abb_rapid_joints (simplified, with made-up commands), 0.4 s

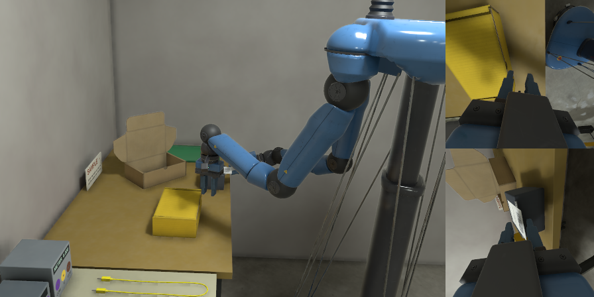R joints 29 -4 87 70 -49 8, 561 -302 84, 89 32 -34, -32 -11 -94, 30. L joints -19 21 92 0 -112 -70, 525 60 137, 0 0 -100, -100 -1 0, 28. Torso joints 717. Base. Camera 14 1299 798, 33 -88 -34, -93 -36 4
T_ROB_R: MoveAbsJ [28.9,-3.9,86.9,69.7,-48.7,8.4], v10, fine, tool0;
T_ROB_R: g_MoveTo 29.9;
T_ROB_L: MoveAbsJ [-19.2,20.6,91.7,0.3,-112.3,-70.4], v10, fine, tool0;
T_ROB_L: g_MoveTo 27.7;
Set_torso [717.0];
Set_base [0.0,0.0,0.0];

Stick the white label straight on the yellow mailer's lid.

T_ROB_R: MoveAbsJ [27.7,-2.8,85.6,69.5,-47.4,8.8], v30, fine, tool0;
T_ROB_L: MoveAbsJ [-19.2,20.7,91.6,0.3,-112.2,-70.4], v10, fine, tool0;
Set_base [-0.2,0.1,0.0];
